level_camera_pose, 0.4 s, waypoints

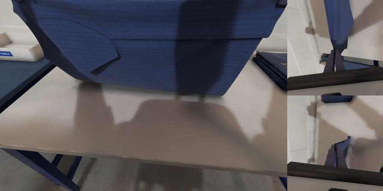R 306 26 350, 6 83 56, -8 56 -82, 7. L -321 28 416, 6 83 56, -9 56 -82, 5. Base. Head 6 42. Camera 373, 0 67 74, 100 0 0
R577507337506583556492556418007 L420507354506583556491556418005 B500500500 E500500

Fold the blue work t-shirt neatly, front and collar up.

R577494334506577563491563423008 L419494351506577563492563423001
